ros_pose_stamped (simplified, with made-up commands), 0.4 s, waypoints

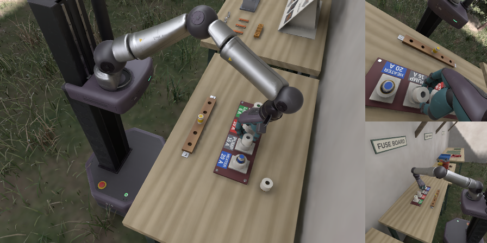R 602 -31 67, 20 -6 -98, -93 29 -21, 24, tips 10 27 124, 24 70 125, 6 64 124, -10 43 56, -22 42 51. Base. Camera 583 -614 848, -22 57 -79, 93 37 0
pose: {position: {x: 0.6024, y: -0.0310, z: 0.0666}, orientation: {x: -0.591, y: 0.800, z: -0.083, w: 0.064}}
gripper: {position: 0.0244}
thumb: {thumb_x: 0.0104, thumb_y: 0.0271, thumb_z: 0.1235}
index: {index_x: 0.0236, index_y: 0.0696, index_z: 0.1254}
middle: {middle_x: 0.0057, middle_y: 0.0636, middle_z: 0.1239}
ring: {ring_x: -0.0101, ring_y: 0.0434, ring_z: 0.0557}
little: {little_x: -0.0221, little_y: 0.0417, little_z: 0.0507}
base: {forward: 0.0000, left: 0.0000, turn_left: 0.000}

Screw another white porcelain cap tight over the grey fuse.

pose: {position: {x: 0.6016, y: -0.0364, z: 0.0679}, orientation: {x: -0.588, y: 0.802, z: -0.088, w: 0.061}}
gripper: {position: 0.0317}
thumb: {thumb_x: 0.0102, thumb_y: 0.0227, thumb_z: 0.1236}
index: {index_x: 0.0240, index_y: 0.0742, index_z: 0.1257}
middle: {middle_x: 0.0055, middle_y: 0.0680, middle_z: 0.1239}
ring: {ring_x: -0.0104, ring_y: 0.0428, ring_z: 0.0559}
little: {little_x: -0.0216, little_y: 0.0417, little_z: 0.0510}
